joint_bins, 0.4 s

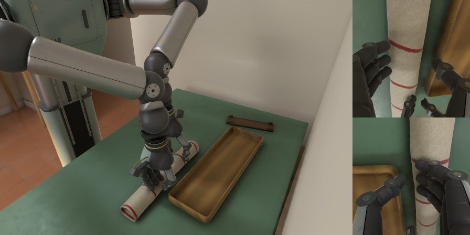R joints 92 6 -118 71 -64 10 -33, 591 -42 54, 1 0 -100, -99 -16 -1, 13, tips 0 -16 145, 23 15 146, 0 15 147, -23 15 146. L joints 95 16 -120 99 -62 -12 1, 539 80 57, 22 4 -98, 96 17 22, 62, tips 0 40 145, 23 -39 147, 0 -39 147, -23 -39 147. Torso joints 816. Camera 966 -351 601, -59 60 -54, 73 69 -3

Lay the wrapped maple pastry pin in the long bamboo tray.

132 134 129 133 127 129 127 28 128 128 128 128 128 128 128 128 128 128 128 128 125 122 128 121 129 129 126 116 128 125 128 128 129 128 128 130 128 128 129 128 128
